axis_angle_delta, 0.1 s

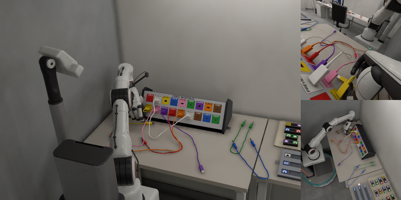R 638 153 40, 12 -29 -95, -94 -34 -2, 14, tips 24 41 153, 25 91 157, 9 62 105, -14 57 94, -30 56 85. Base. Camera -967 -631 1178, 79 36 -50, 38 -92 -7

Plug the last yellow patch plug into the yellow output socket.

position: -0.6 0.2 -0.8; rotation: 0.00 0.95 0.33 3.0; gripper: 1.4; thumb: 0.0 0.1 0.2; index: 0.0 -0.1 0.0; middle: 0.0 0.0 0.0; ring: 0.0 0.0 0.0; little: 0.1 0.0 0.0
base: 0.0 0.0 0.0
